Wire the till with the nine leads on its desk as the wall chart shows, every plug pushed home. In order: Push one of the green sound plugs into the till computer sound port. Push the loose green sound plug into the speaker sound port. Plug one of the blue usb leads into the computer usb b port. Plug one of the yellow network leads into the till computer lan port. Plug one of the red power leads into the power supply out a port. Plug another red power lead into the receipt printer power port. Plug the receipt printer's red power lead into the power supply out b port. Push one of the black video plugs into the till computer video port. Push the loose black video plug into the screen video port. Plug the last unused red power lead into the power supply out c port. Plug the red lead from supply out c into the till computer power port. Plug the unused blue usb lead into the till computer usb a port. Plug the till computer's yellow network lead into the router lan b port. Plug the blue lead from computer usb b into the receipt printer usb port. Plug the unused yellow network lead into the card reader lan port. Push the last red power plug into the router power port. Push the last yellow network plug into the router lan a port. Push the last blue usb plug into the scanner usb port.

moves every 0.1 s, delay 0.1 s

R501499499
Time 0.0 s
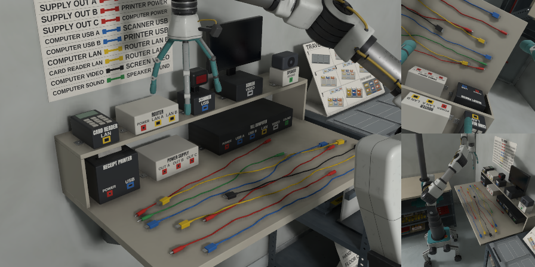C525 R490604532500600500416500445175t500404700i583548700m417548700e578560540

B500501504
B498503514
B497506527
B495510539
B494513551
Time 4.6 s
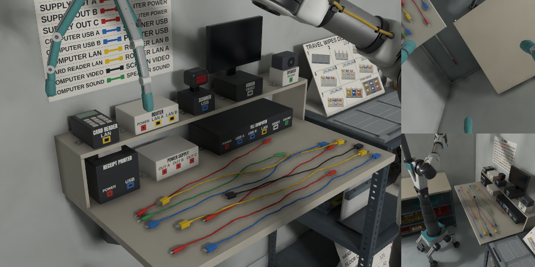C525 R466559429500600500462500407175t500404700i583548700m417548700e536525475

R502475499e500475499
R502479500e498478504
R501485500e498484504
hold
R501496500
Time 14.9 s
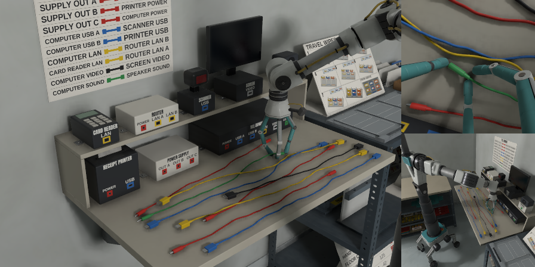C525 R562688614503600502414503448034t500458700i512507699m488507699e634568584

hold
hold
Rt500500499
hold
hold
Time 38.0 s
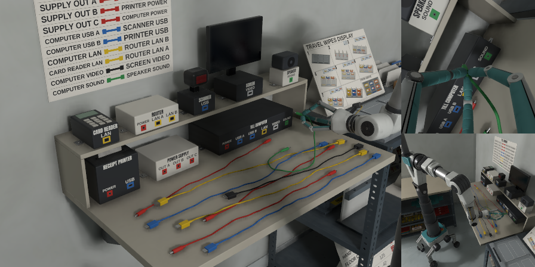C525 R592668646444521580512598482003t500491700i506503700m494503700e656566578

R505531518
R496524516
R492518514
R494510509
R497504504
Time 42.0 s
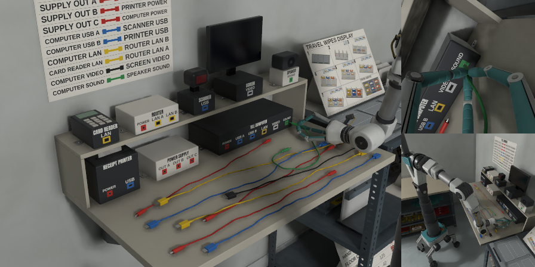C525 R591683661441519578512598484003t500491700i506503700m494503700e648583578

R496500501
R496500501e493506500
R497499501e492506501
R497499502
R497499503
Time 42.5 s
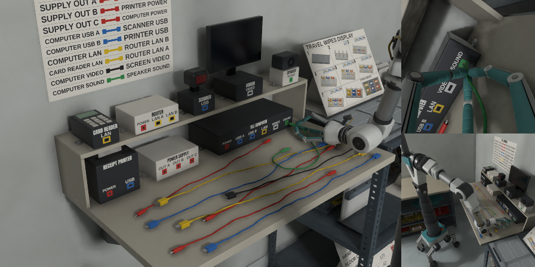C525 R589684662441519578512598485003t500491700i506503700m494503700e646584579

R498499505501497501500
R498499505502495501500
R498498504502495501500
R498498502
Rt500501500i500500499m501500500
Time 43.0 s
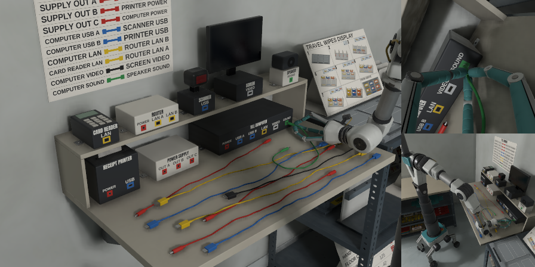C525 R588684663437517576512598487002t500491699i506503700m494503700e645586578

hold
Ri499499499m502499500
Rt500504500i494496497m507496497
Rt500506500i490494496m508494496
Rt500508499i489493495m509493496
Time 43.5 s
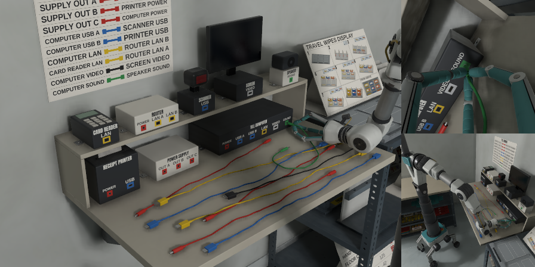C525 R588684664437517575511598487003t500491701i506504699m494504700e644586578

Rt500509497m510493495
Rt500511496m510492495
Ri490493495
hold
hold
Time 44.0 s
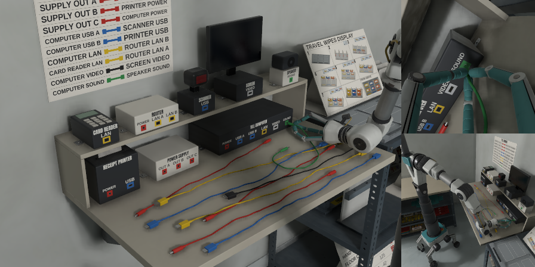C525 R588684664437517576511599487002t500492700i506504699m494504700e644586578

hold
hold
R498499500t500502498i494495498m506495496
R497499501t500503498i491493497m509493495
R495498503t500505497i488491496m512491493
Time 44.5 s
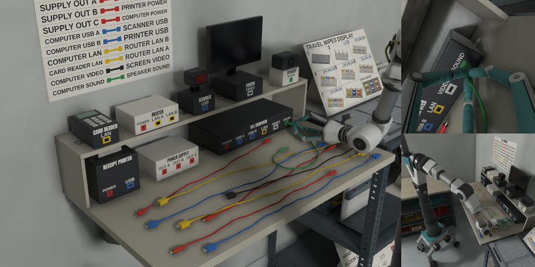C525 R588684664437517575511599487003t500491700i506503699m494503699e644587578

R495498504t500508497i486490494m515490492
R494498504t500512497i484490493m518490492
R494497504t500515496i481490491m520490491
R493497505
R492497507
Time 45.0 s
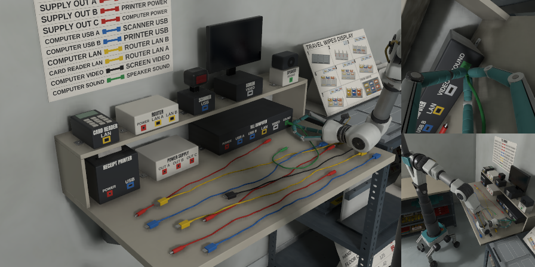C525 R587684664437517576512598487002t500491700i505503699m495503698e644587578

Rt500504500i496497498m505496499
Rt500505500i494495497m506493499
Rt500507500i492492496m508490498
Rt500507499i488489494m512487496
Rt500508499i486487493m515485493
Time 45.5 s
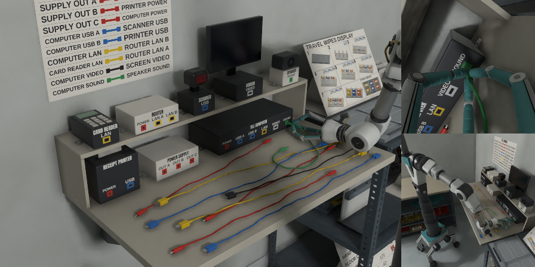C525 R586684665437518575512598487003t500493700i506505699m494505700e644587578

Rt500509497i483484491m518483490
R495498504
R496498502
R497498501
R498498500
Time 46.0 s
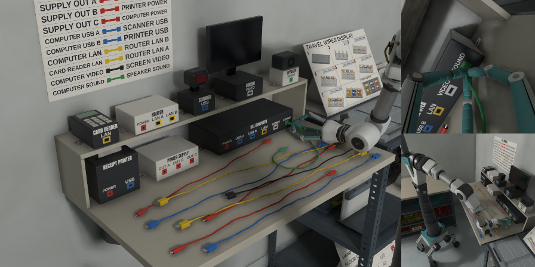C525 R586684665437517575512598487002t500491701i506502699m494502700e643587578

hold
R498497500
hold
R498497501
hold
hold
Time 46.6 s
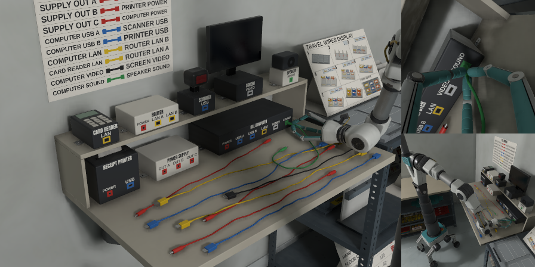C525 R587684665437517575512598487002t500491701i506501699m494502700e644587578

R497499502
R496500504
R494500505
R493499506
hold
Rt500505498i496501499m505500497
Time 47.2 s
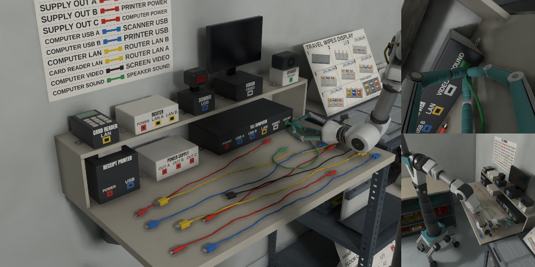C525 R586684665437517575511599487002t500490701i506501698m494501700e643588578

R494499506t500508497i493501498m508501496
Rt500511496i490501497m511500494
Rt500511497i488496496m514495493
Rt500511497i486491494m516490491
R498500501t500510498i484486493m519485491
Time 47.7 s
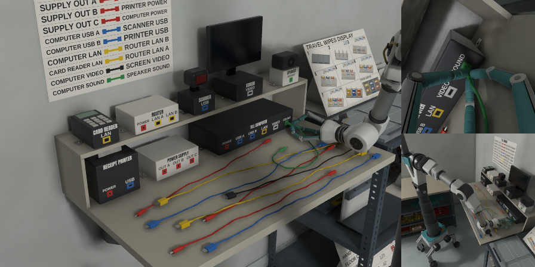C525 R586684666437517576511599487003t500494699i505507699m494507698e643588578

R499500500
R500500499
R500499498
hold
hold
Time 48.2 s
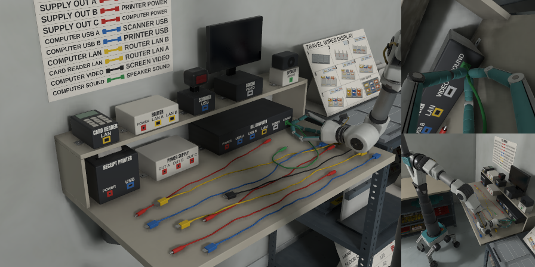C525 R586684666437517576511599487002t500492700i505504699m495505699e643588578

hold
Rt500485500i510506500m487508500
Rt500487498i515508499m487508498
Rt500490497i514508499m488507498
Rt500483499i506503500m495503500
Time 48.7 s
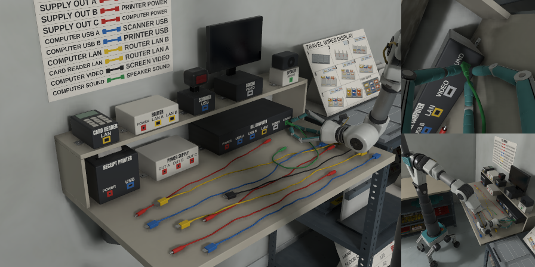C525 R586685666437517576511599487025t500480699i515509699m485509697e643588578

Rt500478501i496498501m499501503
Rt500479502i489495502m505498504
Rt500490501i492496501m511495503
Ri497499500m512495502
Rt500501500i502501500m502499500
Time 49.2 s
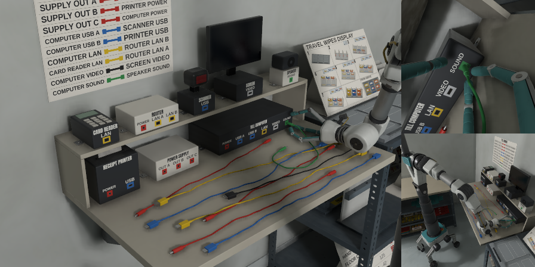C525 R586685666437517576511598487033t500456700i510506700m490507701e643588578

Ri503501500m496501499
Rm494502499
Rm496501499
hold
R501497498
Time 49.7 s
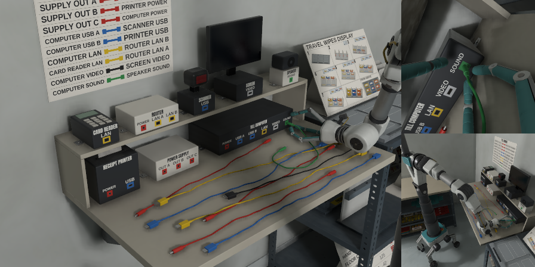C525 R586685666437517576511598487036t500457700i513507700m487507699e643588578

R506489493
R511480485
R520473473499501500500
R524472464497503499500
R514478464491511495500
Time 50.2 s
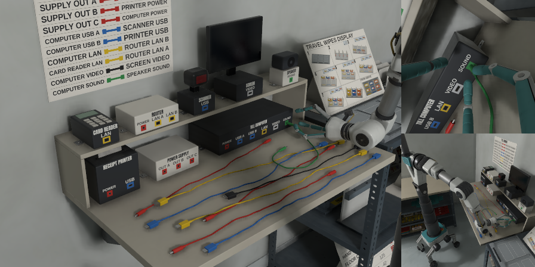C525 R592678658438519576512598485036t500457700i513507700m487508699e650577579

R498484468486519491500
R483489472481524489500
R477493475478526489500
R476494477476526491500
R476496479475526492500
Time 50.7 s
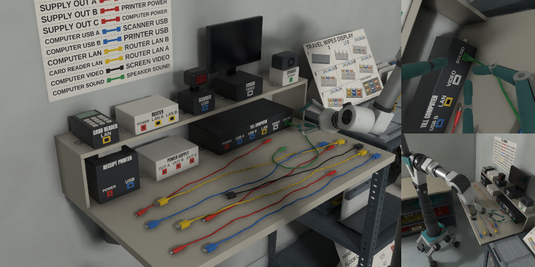C525 R590675648468545583515589458036t500457700i513507700m487507699e657564578

R477496480475526494500
R478497480474527496500
R479497481474527498500
R480497482474527500500
R480498482474527502500
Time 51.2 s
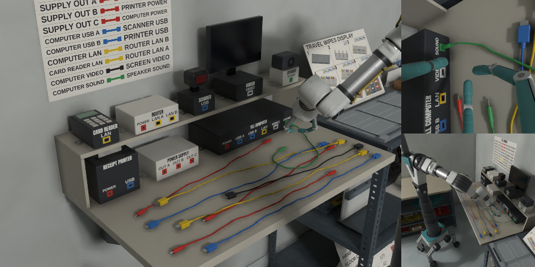C525 R581676639504578563493563422036t500457700i513507700m487507699e652566579

R481498483474527504500
R482498483475527506500
R483497483476527508500
R484497483477527510500
R484498484478526512500
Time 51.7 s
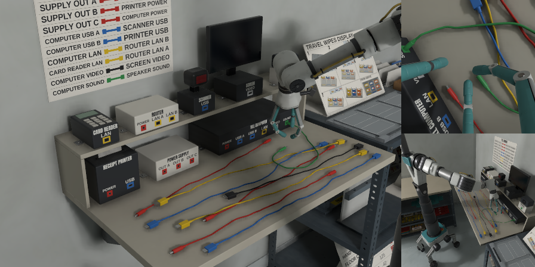C525 R574677630513595529458532415036t500457700i513507700m487507699e645569581

R487501486481523512500
R489505488485519510500
R494513491491513507500
R497518494495507504500
R500514497
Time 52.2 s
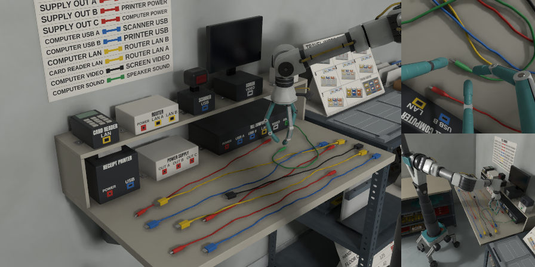C525 R568680624503600503431505427036t500457700i513507700m487507699e642570582

hold
R501501499
hold
hold
hold
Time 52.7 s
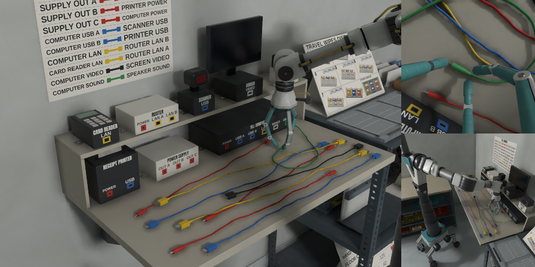C525 R568683624502600502431503428036t500457700i513507700m487507699e641571582

hold
R498501499
R496503499500499500500
R496503499
hold
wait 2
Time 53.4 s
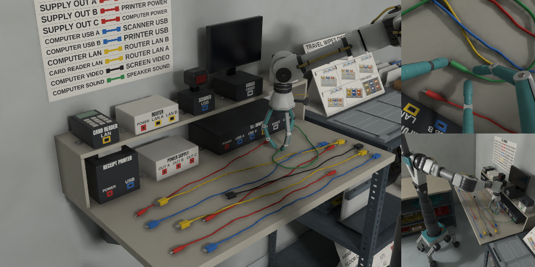C525 R566685624502600502431503427036t500457700i513507700m487507699e639572582

hold
R500501498
R500502498
R500504498e494501501
R501505499
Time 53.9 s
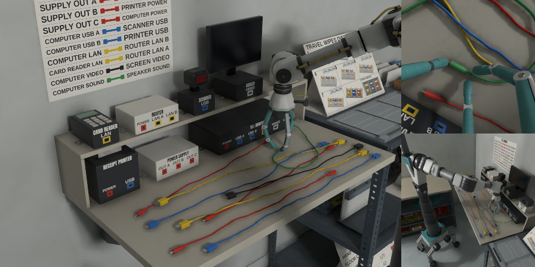C525 R567686624502600502431503427036t500457700i513507700m487507699e639573582

R500505499
R501505498
hold
Rt500501499
Rt500502499
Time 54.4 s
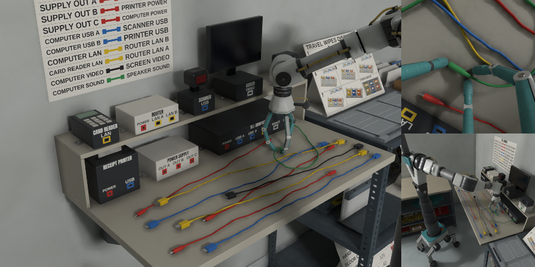C525 R567688624502600502431503428036t500457700i513507700m487507699e638573582

hold
Rt500502500
Rt500501501i495497500m506497500
Rt500500501
Rt500499502
Rt500499501
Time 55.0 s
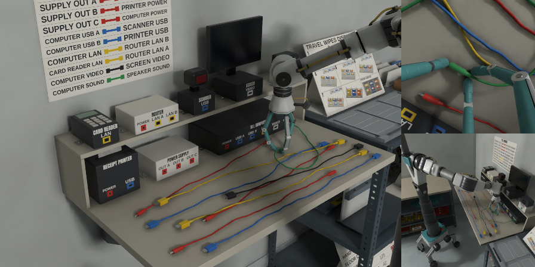C525 R567688624502600502431503428029t500458700i509505700m491505699e638573582

Rt500499501
Rt500499499
Rt500500498
Rt500501498
Rt500502498
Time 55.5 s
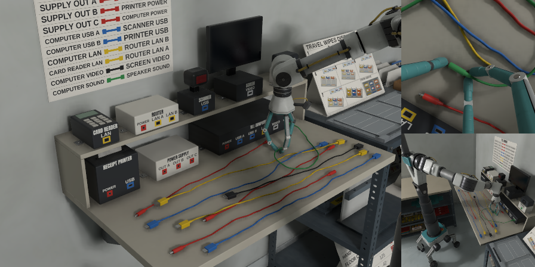C525 R567688624502600502431503428028t500457699i508505700m493504699e638573582

Rt500503499
Rt500501501i499499499
Rt500499502
hold
hold
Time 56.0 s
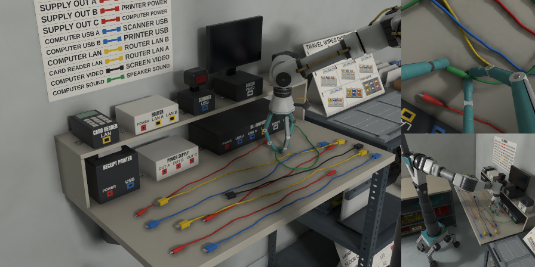C525 R567688624502600502431503427026t500458699i507504699m493504699e638573582

R499498498504500497500i500501500
R499497497507500494500
R497497495511500489500
R497497495515500486500
R496497494517500485500
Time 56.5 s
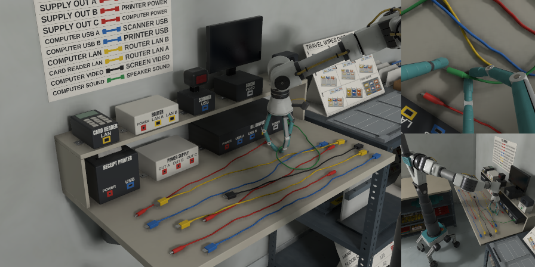C525 R567688624509599509432512428027t500458700i507504699m493505699e636574583

R496497495518500484500
R496497495518500484500
R496497495518500484500
R496497495517500484500
R497498494517500484500
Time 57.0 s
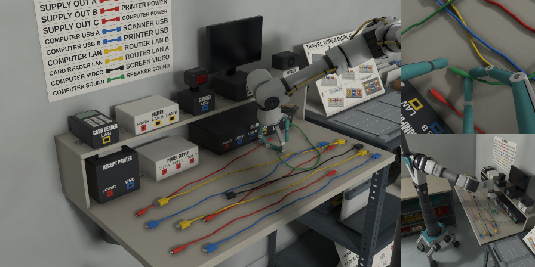C525 R566686624532589533439546436027t500458700i507505699m493505699e625582582

R497499495518500484500
R498500495518500484500e463522491
R498500495518500484500
R498500495517500484500
R498501495517500484500
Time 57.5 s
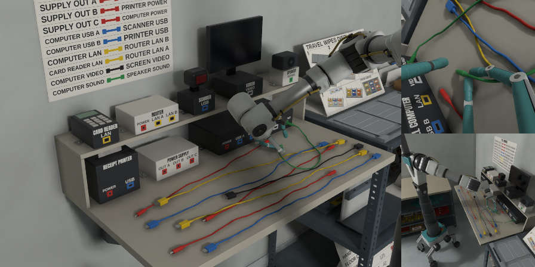C525 R566685623551567554454574451027t500458700i507505699m493505699e610591579

R498501496516500485500
R499500497512499489500
R500499498
hold
hold
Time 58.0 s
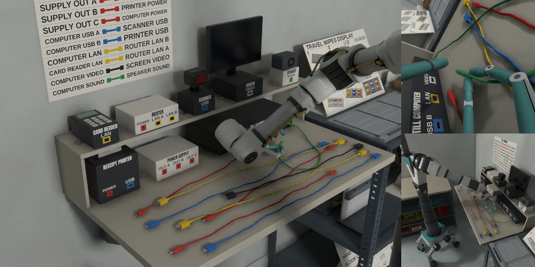C525 R566684623562544565470590468027t500458700i507505699m493505699e597600573

hold
hold
Rt500507501
Rt500506501
Rt500507501
Rt500507500
